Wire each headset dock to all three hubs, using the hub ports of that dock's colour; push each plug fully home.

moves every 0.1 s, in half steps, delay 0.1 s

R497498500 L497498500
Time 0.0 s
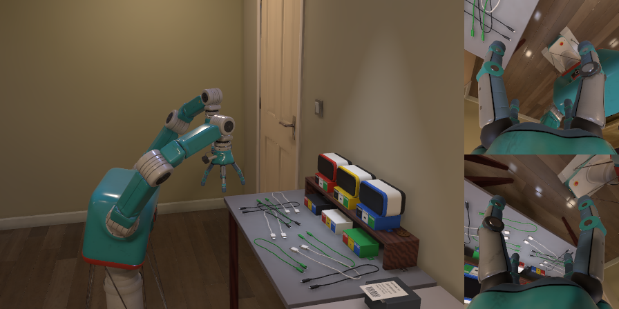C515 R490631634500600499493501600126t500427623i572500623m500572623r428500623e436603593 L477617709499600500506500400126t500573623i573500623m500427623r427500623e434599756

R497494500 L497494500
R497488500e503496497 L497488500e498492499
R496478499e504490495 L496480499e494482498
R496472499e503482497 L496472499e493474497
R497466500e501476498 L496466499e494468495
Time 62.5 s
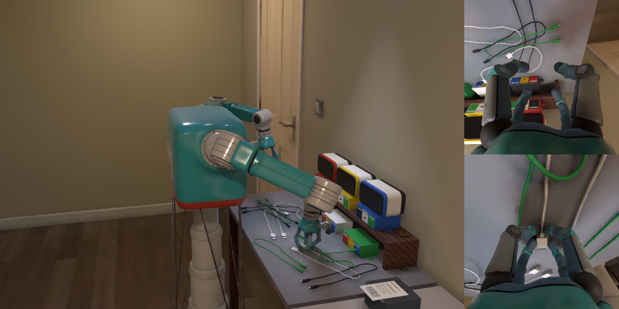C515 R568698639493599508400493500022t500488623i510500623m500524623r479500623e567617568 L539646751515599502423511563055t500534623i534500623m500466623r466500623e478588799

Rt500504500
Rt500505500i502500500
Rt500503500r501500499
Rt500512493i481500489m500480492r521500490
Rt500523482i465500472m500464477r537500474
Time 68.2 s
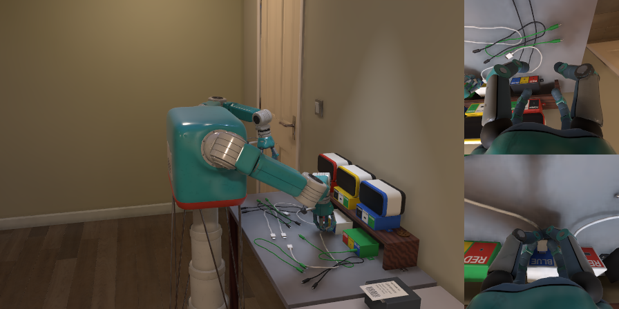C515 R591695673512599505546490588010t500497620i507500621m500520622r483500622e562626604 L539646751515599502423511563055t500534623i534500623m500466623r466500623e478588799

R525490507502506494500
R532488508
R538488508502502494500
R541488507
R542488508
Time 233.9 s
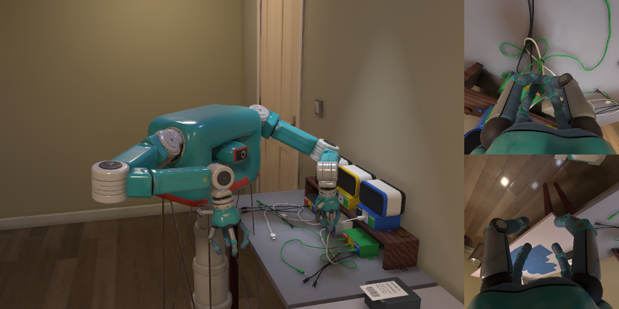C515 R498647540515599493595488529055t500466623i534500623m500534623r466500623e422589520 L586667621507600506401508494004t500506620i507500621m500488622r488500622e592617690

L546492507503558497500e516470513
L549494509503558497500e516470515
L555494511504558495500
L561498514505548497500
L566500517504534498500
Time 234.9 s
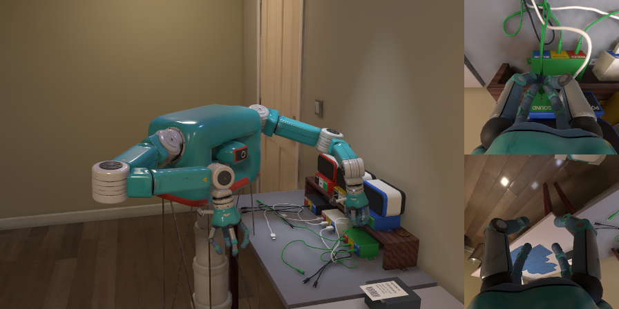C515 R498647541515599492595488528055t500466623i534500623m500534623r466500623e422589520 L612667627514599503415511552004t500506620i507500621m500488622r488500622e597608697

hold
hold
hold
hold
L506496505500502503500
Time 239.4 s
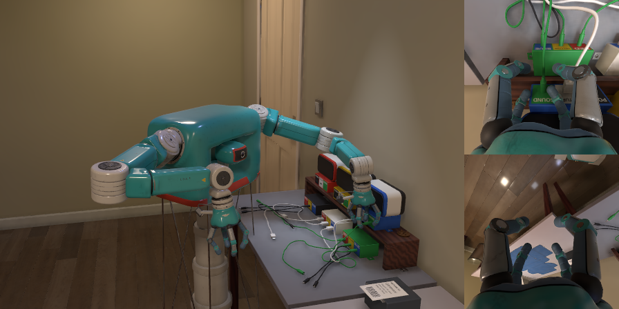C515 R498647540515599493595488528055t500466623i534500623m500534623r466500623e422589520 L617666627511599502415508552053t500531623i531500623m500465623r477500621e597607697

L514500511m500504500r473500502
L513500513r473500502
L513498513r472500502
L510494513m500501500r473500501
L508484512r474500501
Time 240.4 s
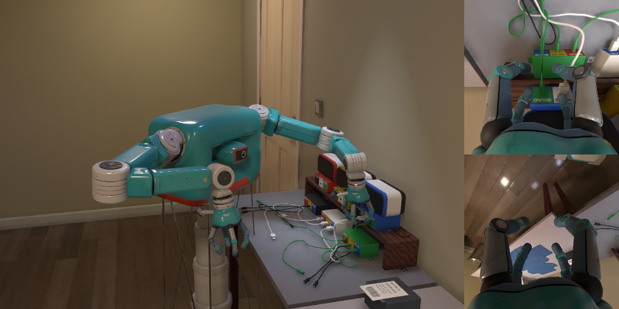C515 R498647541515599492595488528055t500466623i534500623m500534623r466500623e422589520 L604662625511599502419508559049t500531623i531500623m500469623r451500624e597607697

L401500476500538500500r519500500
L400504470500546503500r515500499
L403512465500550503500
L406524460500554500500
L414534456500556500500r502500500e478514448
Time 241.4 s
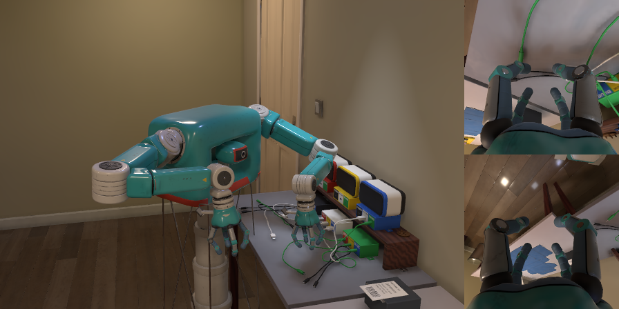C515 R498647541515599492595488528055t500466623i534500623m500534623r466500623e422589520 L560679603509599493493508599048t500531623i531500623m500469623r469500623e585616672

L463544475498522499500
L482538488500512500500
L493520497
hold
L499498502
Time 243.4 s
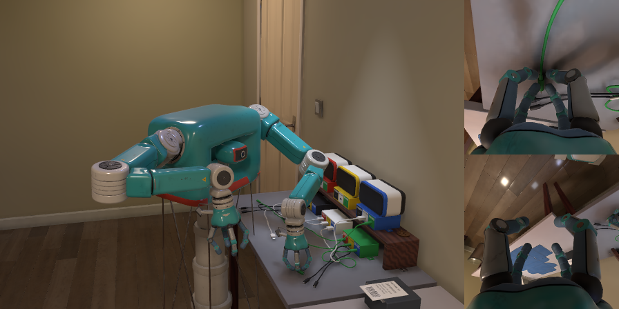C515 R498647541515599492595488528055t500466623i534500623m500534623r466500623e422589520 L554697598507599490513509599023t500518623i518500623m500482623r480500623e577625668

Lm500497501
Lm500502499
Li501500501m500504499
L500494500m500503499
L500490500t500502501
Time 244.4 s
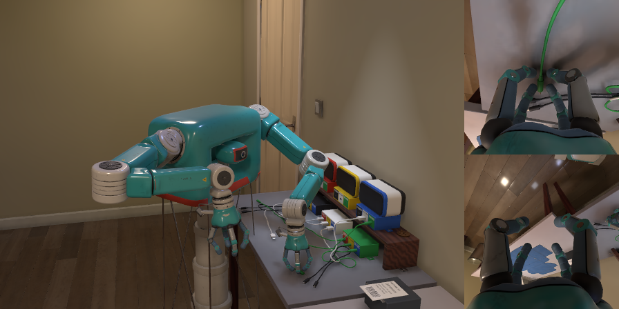C515 R498647541515599492595488528055t500466623i534500623m500534623r466500623e422589520 L554697598507599491512508599025t500519623i519500623m500480623r480500623e577625668

L500502500500500500500
hold
hold
L501506498498506499500t500495500i495500500m500506500r506500500
L503508497498510499500
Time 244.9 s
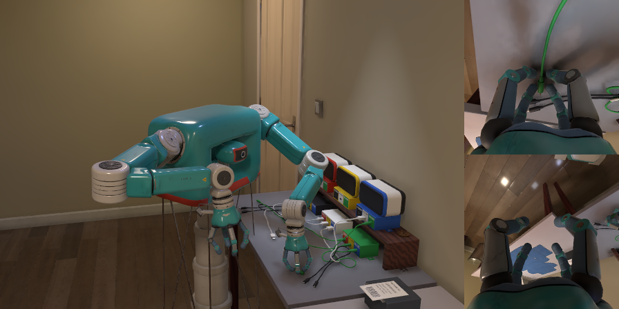C515 R498647541515599492595488528055t500466623i534500623m500534623r466500623e422589520 L554697598507599491515508599020t500516623i517500623m500483624r482500624e576625668

L504510498498508499500t500495500i495500500m500506500r506500500
L503508500t500496500i496500500m500506499r506500499
Lt500496500i496500500m500501499r501500499
hold
L502506501t500501500i500500501m500502499r502500499
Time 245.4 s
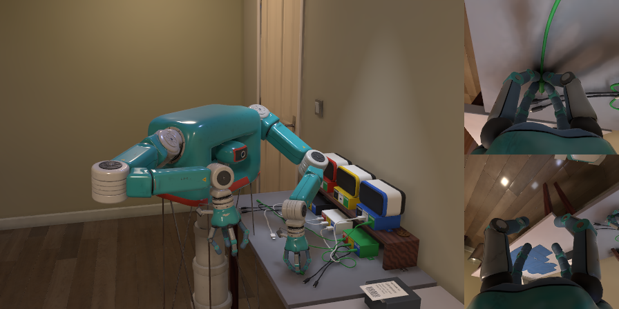C515 R498647541515599492595488528055t500466623i534500623m500534623r466500623e422589520 L554697598507599491517508598013t500511623i512500623m500485624r485500624e577625668

Lt500491495i486500492m500518491r518500491
Lt500481487i473500480m500531479r531500479
L502504501t500475481i466500470m500538468r538500468
Lm500536469r536500469
Lt500479484i471500475m500535471r535500471
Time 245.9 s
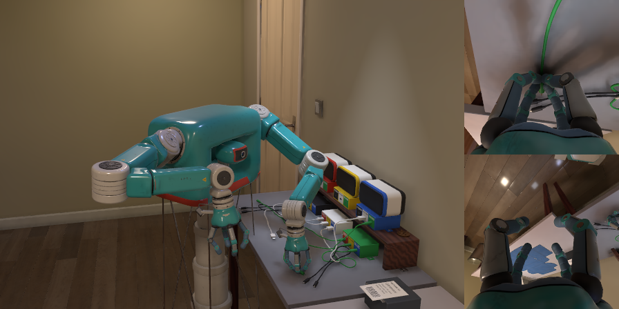C515 R498647541515599492595488528055t500466623i534500623m500534623r466500623e422589520 L554697598507599490517508598006t500508620i507500620m500488622r488500622e577625668

Lt500479484i471500474m500535470r535500470
L502498501m500535469r536500469
L502490501
L500474500
L499462502
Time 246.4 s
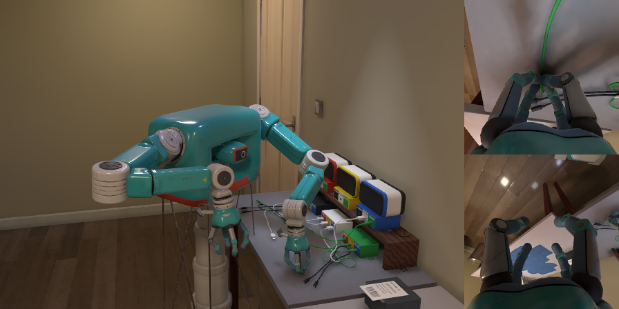C515 R498647541515599493595488528055t500466623i534500623m500534623r466500623e422589520 L554695598507599490517508598006t500507620i507500620m500488622r488500622e577624668

L499472502
hold
hold
hold
L501470508500496500500
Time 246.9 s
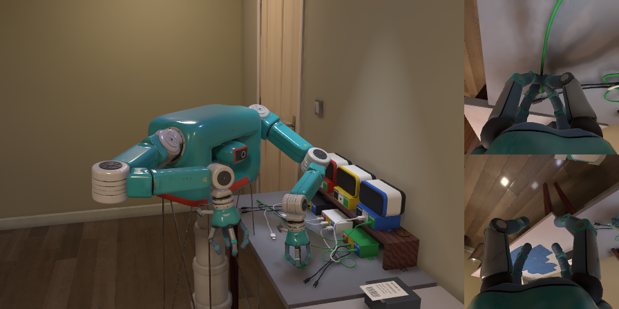C515 R498647541515599492595488528055t500466623i534500623m500534623r466500623e422589520 L554692598507599490517508598006t500507620i507500620m500488622r488500622e578622668

L502444523500490500500e527472514
L511442553500480500500
L518456582500472500500
L523466599501464498500
L523470604501460498500
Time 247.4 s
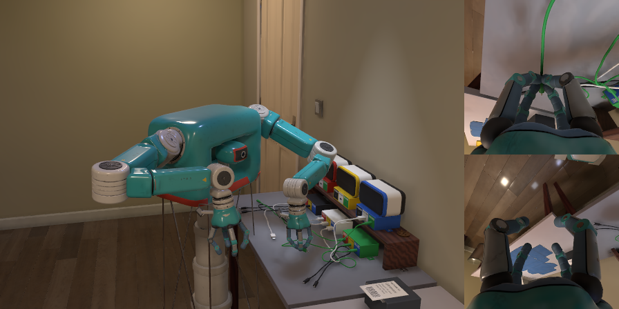C515 R498647541515599493595488528055t500466623i534500623m500534623r466500623e422589520 L558680614510599492497508600006t500507620i507500620m500488622r488500622e589618681

L523472601501456498500
L523472601501454498500
L523472604501452496500
L523472604501452496500
L523472601500452497500e514482591
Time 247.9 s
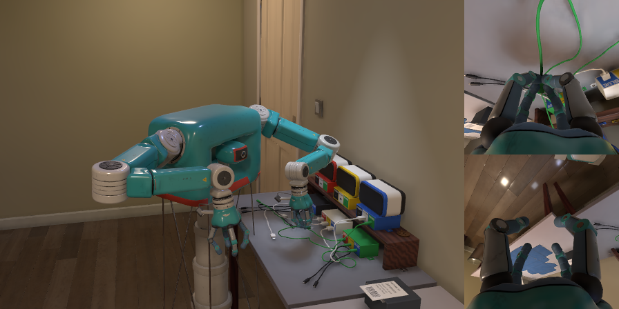C515 R498647541515599493595488528055t500466623i534500623m500534623r466500623e422589520 L565673642514599498455509589006t500507620i507500620m500488622r488500622e595616705

L524474600500452497500e508476594
L534476597503454497500e503470595
L548478593503458497500
L567484576499462494500
L584492558496466492500t500481486i473500477m500533473r533500473
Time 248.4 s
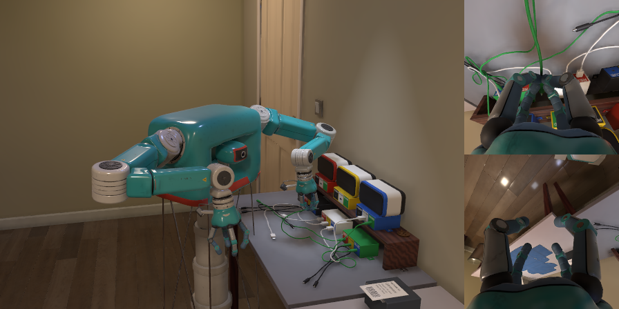C515 R498647541515599493595488528055t500466623i534500623m500534623r466500623e422589520 L577667667518598504423511563006t500507620i507500620m500488622r488500622e595607732

L590498542495474493500t500486491i479500485m500527481r527500481
L585500528498484496500
L572502520500492497500
L554502513i478500483
L531498507
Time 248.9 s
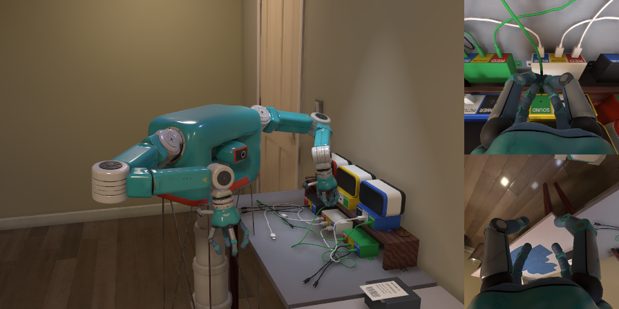C515 R498647541515599493595488528055t500466623i534500623m500534623r466500623e422589520 L598668675520598505416515552005t500507620i508500621m500488623r488500623e593600743

hold
hold
L497498500
hold
hold
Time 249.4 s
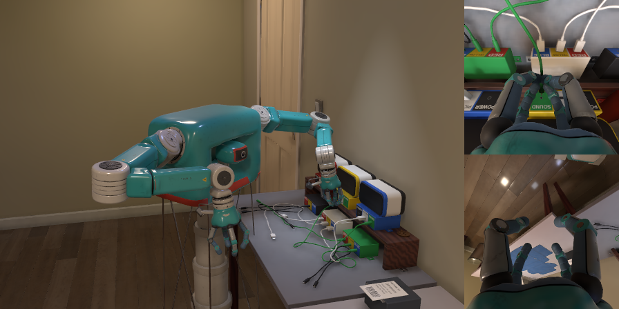C515 R498647541515599492595488528055t500466623i534500623m500534623r466500623e422589520 L600668675521598505416515552005t500507620i508500621m500488623r488500623e593600743

L497498500
hold
hold
hold
hold
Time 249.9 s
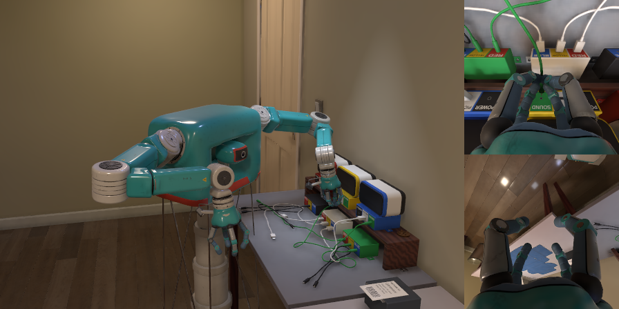C515 R498647541515599492595488528055t500466623i534500623m500534623r466500623e422589520 L599668675521598505416515552005t500507620i508500621m500488623r488500623e593600743

hold
L506498502499500502500
L515498504498500506500
L517498504
L515498504499500504500
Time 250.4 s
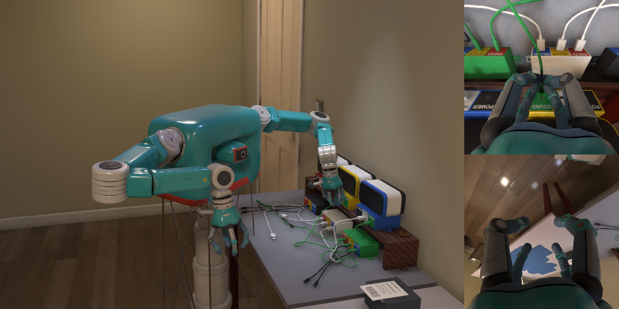C515 R498647541515599492595488528055t500466623i534500623m500534623r466500623e422589520 L602668676518598504415513552005t500507620i508500621m500488623r488500623e592599744

L510500503
L510502503
L507502503
L507502503t500485490i476500482m500529479r529500479
L512498504501498496500t500483488i473500478m500532475r532500475
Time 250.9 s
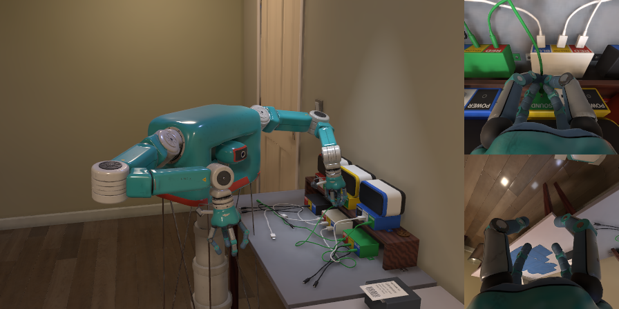C515 R498647541515599492595488528055t500466623i534500623m500534623r466500623e422589520 L604668676516599504415512552005t500507620i508500621m500488622r488500622e592599745

L517494504502498491500t500481485i471500474m500534471r534500471
L519494505503500490500t500480484i469500472m500536469r536500469
L521492506503500490500
L528492507
L531494510
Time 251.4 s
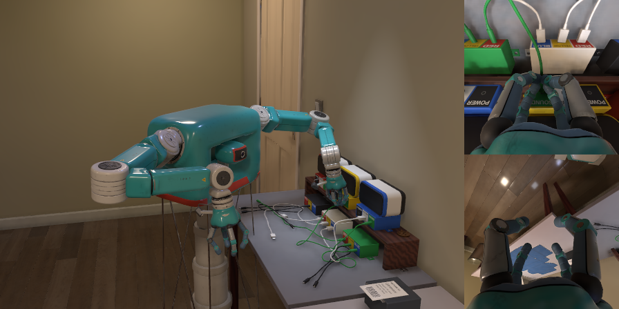C515 R498647541515599493595488528055t500466623i534500623m500534623r466500623e422589520 L606668676521598505416515552004t500506620i507500621m500488623r488500623e592599744

L529496508
L529498508
L531496510500498500500
L529496508499498502500
L521496506500498500500
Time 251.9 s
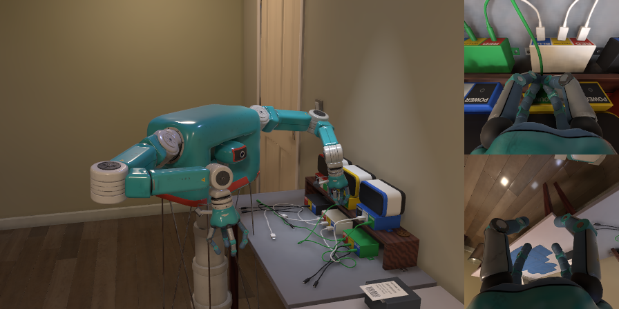C515 R497647541515599493595488528055t500466623i534500623m500534623r466500623e422589520 L607667677517599504416512552004t500506620i507500620m500488623r488500623e592598745

L515496504
hold
hold
hold
L512498504t500484488i474500478m500532473r532500473
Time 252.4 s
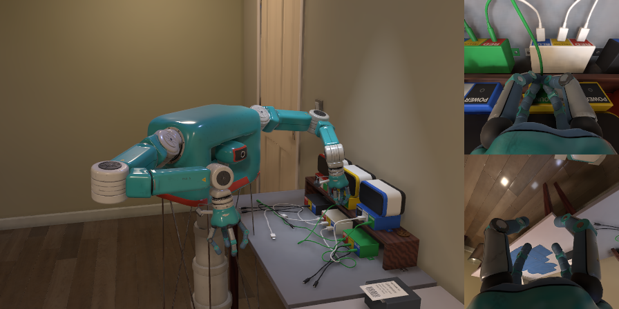C515 R498647541515599493595488528055t500466623i534500623m500534623r466500623e422589520 L607667677517598504415512552004t500506620i507500620m500488623r488500623e592598745

L510498503t500499497i491500492m500515488r515500488
Lt500517502i514500501m500490498r491500498
L507496503t500524504i523500503m500481500r481500500
L506496502t500526505i526500504m500478501r479500501
L507496503t500513502i517500502m500477502r478500502
L507496503t500504500i506500501m500481501r479500502
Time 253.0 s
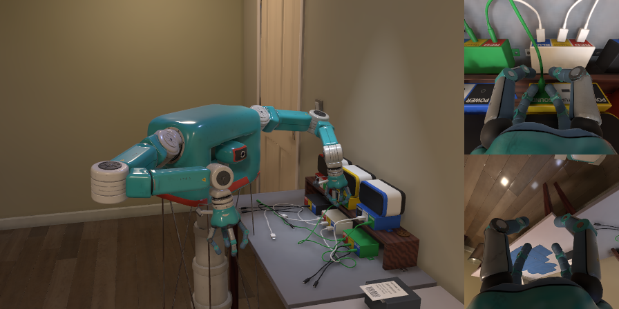C515 R498647541515599493595488528055t500466623i534500623m500534623r466500623e422589520 L606667676518598505416513552040t500531623i528500623m500477622r480500621e592598744

L507492503t500499500m500485501r479500502
L505482504r479500502
L497474503r480500502
L480478496m500499501r482500501
L456488490500504500500m500506501r485500501
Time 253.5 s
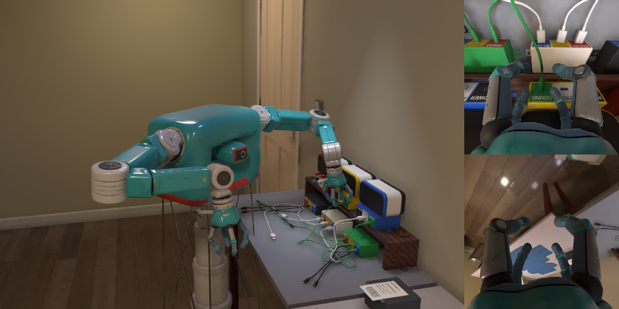C515 R498647541515599492595488528055t500466623i534500623m500534623r466500623e422589520 L604664676519598505415514551058t500531623i531500623m500460623r464500623e592597744

L427494482500518503500m500509500r502500500
L408494477503534505500r511500500e510514472
L403496470506546508500m500505500r513500500e515516456
L405500461507554511500m500503500
L420504446505558509500
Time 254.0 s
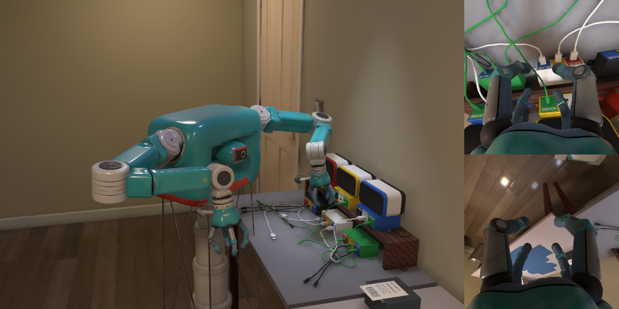C515 R498647541515599492595488528055t500466623i534500623m500534623r466500623e422589520 L583663670515599503432508573050t500531623i531500623m500468623r466500623e595602735

L438508434502560507500
L461514424501560506500
L476516421501562506500
L486516422503562505500
L489516422503562505500
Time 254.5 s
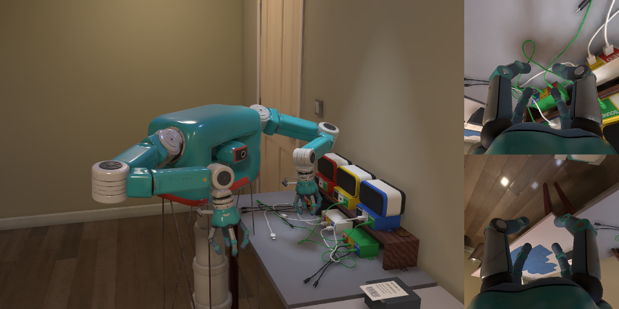C515 R498647541515599492595488528055t500466623i534500623m500534623r466500623e422589520 L570667650510600498482503598048t500531623i531500623m500469623r469500623e598608713

L491516423501562506500
L492516424498562506500
L492516424499562504500
L491516423497562503500
L490516420497562503500
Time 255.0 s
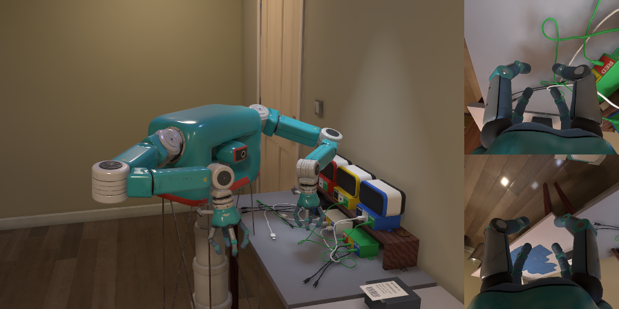C515 R498647541515599492595488528055t500466623i534500623m500534623r466500623e422589520 L568672629503600495539503592048t500531623i531500623m500469623r469500623e596610695

L490516420497562503500
L492518418496562502500
L490518414496562502500
L490520407494560501500
L489520403493558502500
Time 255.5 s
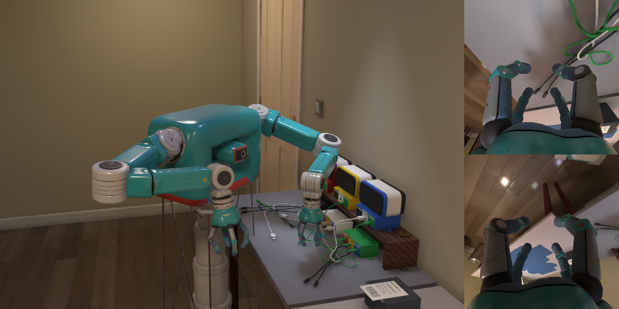C515 R498647541515599492595488528055t500466623i534500623m500534623r466500623e422589520 L565678606497600492583507555048t500531623i531500623m500469623r469500623e589611675

L489524409494552501500
L492526421496542499500
L495530447496528499500
L497532472496518499500
L499522492
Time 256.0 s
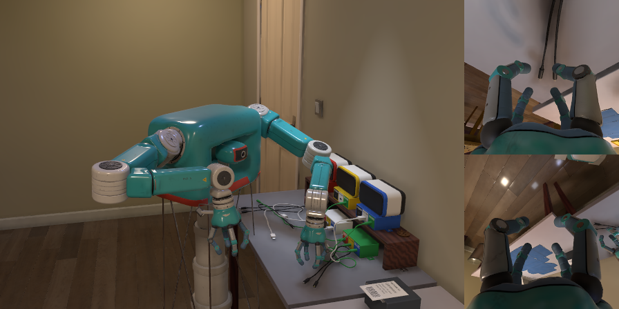C515 R498647540515599492595488528055t500466623i534500623m500534623r466500623e422589520 L563686585492599490598509520048t500531623i531500623m500469623r469500623e576614660

L500506500500502500500
hold
L500496500
hold
hold
hold
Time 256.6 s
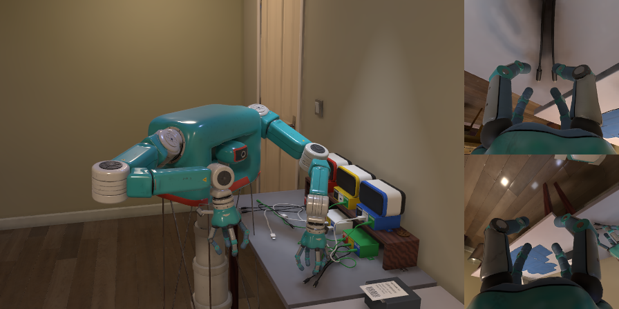C515 R498647541515599492595488528055t500466623i534500623m500534623r466500623e422589520 L563688584492599490598509517048t500531623i531500623m500469623r469500623e575615659

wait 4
L493518499498512499500t500495500i494500500m500505500r505500500
L487538497500520497500
L488536498501514498500t500495500i494500500m500505500r505500500
L496522499t500495500i494500500m500505500r505500500
L499516502t500495500i494500500m500505500r505500500
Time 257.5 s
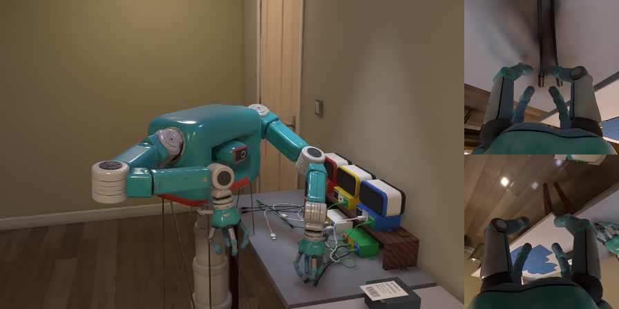C515 R498647541515599493595488528055t500466623i534500623m500534623r466500623e422589520 L561695584492599491599509508037t500525623i525500623m500475623r474500623e571619657

L499512502t500495500i494500500m500505500r505500500
L500508500t500495500i494500500m500506500r505500500
L500504500t500495500i494500500m500506500r505500500
Lt500495500i495500500m500506500r505500500
L497504500t500495500i495500500m500506500r506500500
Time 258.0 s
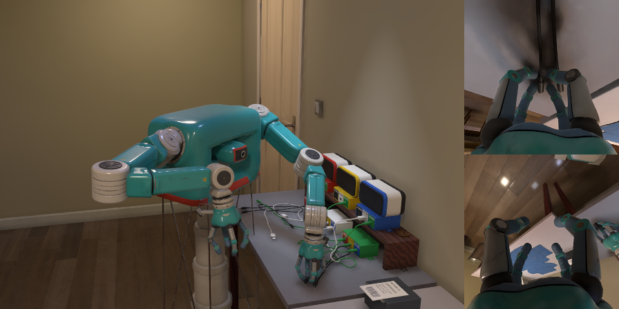C515 R498647541515599492595488528055t500466623i534500623m500534623r466500623e422589520 L562697584492599491599508508021t500517623i516500623m500482624r481500623e570620657

Lt500495500i495500500m500506500r506500500
Lt500495500i495500500m500506500r506500500
Lt500495500i495500500m500501499r501500499
Lt500501500i495500500
Lt500495498i493500497m500510496r510500496
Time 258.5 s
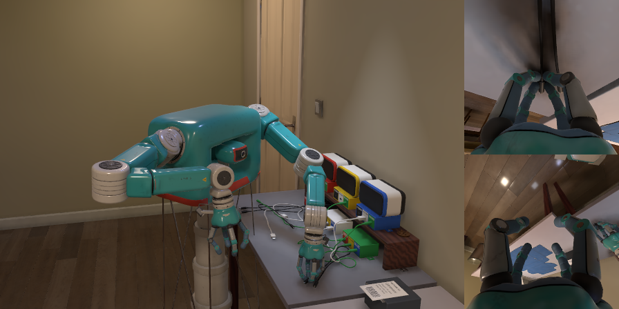C515 R498647541515599492595488528055t500466623i534500623m500534623r466500623e422589520 L562697584493599491599508508013t500512623i510500624m500485624r485500624e570620657

L496502502t500485491i479500486m500526485r525500486
Lt500476483i468500472m500536472r536500473
L497500500t500474480i466500468m500538467r538500468
Lt500476482i469500471m500536468r537500469
Li469500471r537500468
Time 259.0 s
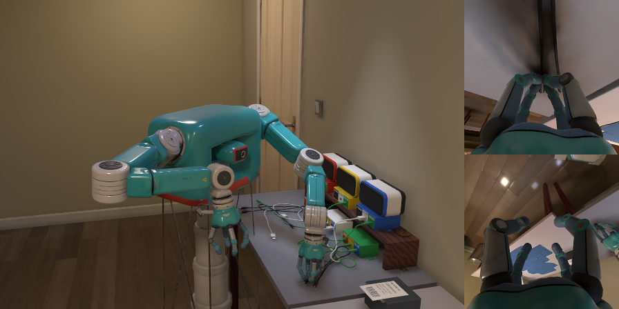C515 R498647541515599492595488528055t500466623i534500623m500534623r466500623e422589520 L561697584492599491599508508004t500507620i506500621m500489623r488500623e570620657

Lt500479484
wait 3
L497496500
L497492500
L499484502
L499464502e521476506
L497442503500494500500
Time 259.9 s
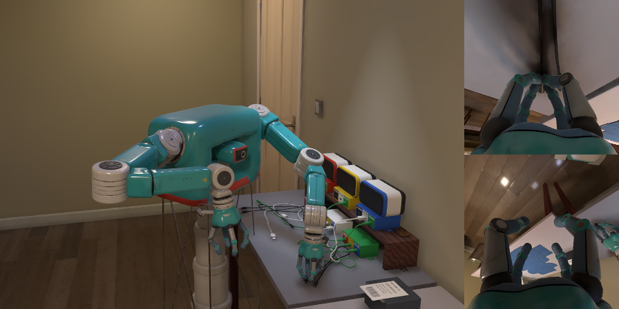C515 R498647541515599493595488528055t500466623i534500623m500534623r466500623e422589520 L561695584492599491599509508004t500507620i506500621m500489623r488500623e572617657

L489428514503474500500
L476424527504454501500
L467434538504444501500
L465448543506440499500
L469462547506438499500
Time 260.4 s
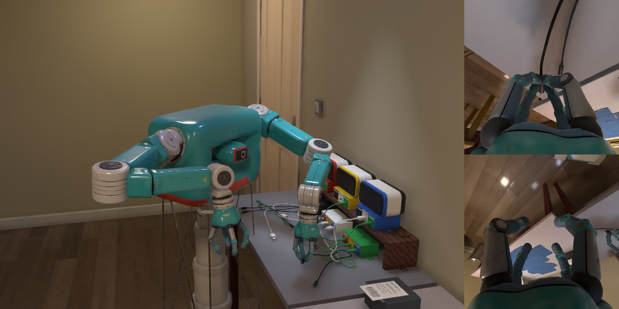C515 R498647541515599492595488528055t500466623i534500623m500534623r466500623e422589520 L556678590495600492591508541005t500507620i506500621m500489623r488500623e581610663

L475472549506438499500
L478480552504438501500e520498526
L483486553503438500500
L487492554504438498500
L490494554504438498500
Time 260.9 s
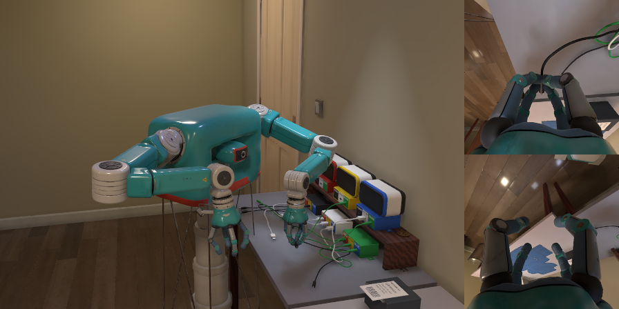C515 R498647541515599493595488528055t500466623i534500623m500534623r466500623e422589520 L550672604500600494553505584005t500507620i506500621m500489623r488500623e586610671

L491496555501438498500
L491498555501438498500
L493498553501438496500
L493496553501438496500
L491498555500438497500
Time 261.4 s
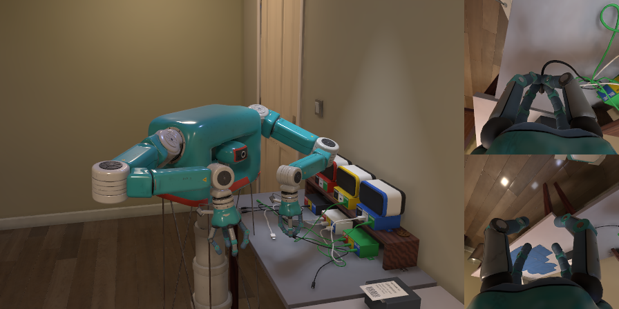C515 R498647541515599493595488528055t500466623i534500623m500534623r466500623e422589520 L549672619505600497499503600005t500507620i506500621m500489623r488500623e589616680

L492498558500438497500
L492498561499438494500
L491498562499438494500
L491498568501438496500e511502534
L491498575505440497500e517480527
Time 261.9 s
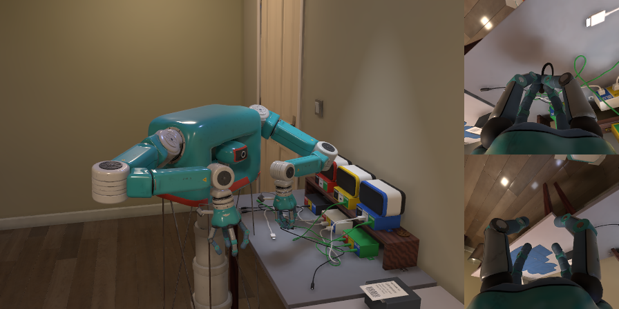C515 R498647541515599493595488528055t500466623i534500623m500534623r466500623e422589520 L547672635509600501444504583004t500507620i506500621m500489623r488500623e590621690

L490496582508448496500e519476528
L488498588508458496500e520472532
L490498585498474496500e517480545
L492498571488490496500e513494557
L493498543490498497500
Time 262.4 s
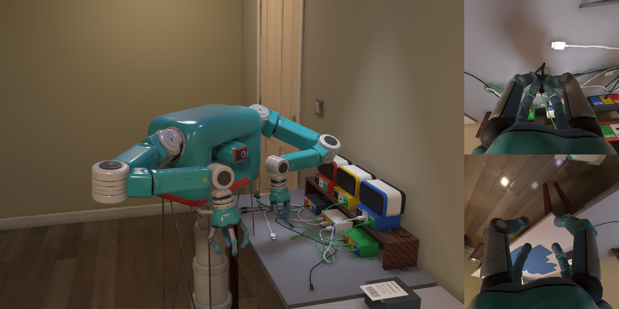C515 R498647541515599493595488528055t500466623i534500623m500534623r466500623e422589520 L545672657511599506418506557004t500507620i506500621m500489623r488500623e595616701

L496498515496500499500
hold
hold
L500496500
hold
